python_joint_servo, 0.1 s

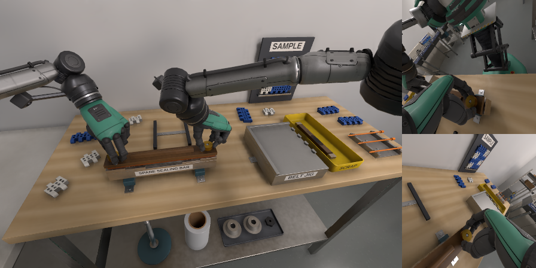R joints 116 26 -112 100 78 -100 135, 514 -122 948, 0 2 -100, 43 -90 -2, 21, tips 14 28 124, 24 65 125, 6 63 125, -10 42 57, -22 42 51. L joints 100 31 -95 65 129 -96 -105, 518 128 946, 2 -1 -100, 76 65 1, 21, tips 13 -28 124, 24 -65 126, 6 -63 125, -10 -43 56, -22 -42 51. Torso joints 232. Base. Head -12 31. Camera 149 -19 1294, 76 -17 -63, -20 -98 3
right.servo_j([2.028, 0.451, -1.947, 1.744, 1.366, -1.741, 2.359])
right.gripper.move(0.021)
right.move_thumb(0.014, 0.028, 0.124)
right.move_index(0.024, 0.065, 0.125)
right.move_middle(0.006, 0.063, 0.125)
right.move_ring(-0.010, 0.042, 0.057)
right.move_little(-0.022, 0.042, 0.051)
left.servo_j([1.750, 0.542, -1.666, 1.141, 2.254, -1.668, -1.838])
left.gripper.move(0.021)
left.move_thumb(0.013, -0.028, 0.124)
left.move_index(0.024, -0.065, 0.126)
left.move_middle(0.006, -0.063, 0.125)
left.move_ring(-0.010, -0.043, 0.056)
left.move_little(-0.022, -0.042, 0.051)
torso.move(0.232)
base.move(0.000, 0.000, 0.000)
head.move(-0.202, 0.549)

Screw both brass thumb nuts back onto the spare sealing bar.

right.servo_j([2.036, 0.360, -1.978, 1.602, 1.515, -1.814, 2.532])
right.gripper.move(0.006)
right.move_thumb(0.018, 0.045, 0.120)
right.move_index(0.023, 0.056, 0.123)
right.move_middle(0.005, 0.057, 0.122)
right.move_little(-0.021, 0.041, 0.051)
left.servo_j([1.759, 0.442, -1.685, 1.035, 2.215, -1.828, -2.052])
left.gripper.move(0.006)
left.move_thumb(0.018, -0.041, 0.121)
left.move_index(0.022, -0.052, 0.122)
left.move_middle(0.006, -0.055, 0.121)
left.move_ring(-0.010, -0.042, 0.056)
left.move_little(-0.021, -0.041, 0.052)
